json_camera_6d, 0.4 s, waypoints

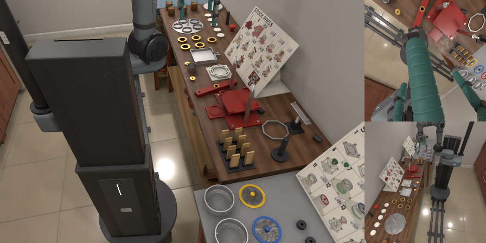R 72 -380 967, 1 69 72, 100 -4 3, 128. Base. Camera 1648, -1 -69 -72
{"arm": {"position": [0.072, -0.380, 0.967], "rotation": [-0.049, -0.720, 0.692, 0.999, -0.043, 0.027], "gripper": 0.128}, "base": [0.000, 0.000, 0.000]}

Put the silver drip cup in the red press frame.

{"arm": {"position": [0.073, -0.380, 0.968], "rotation": [-0.049, -0.718, 0.694, 0.999, -0.043, 0.026], "gripper": 0.128}, "base": [0.089, 0.015, -0.199]}
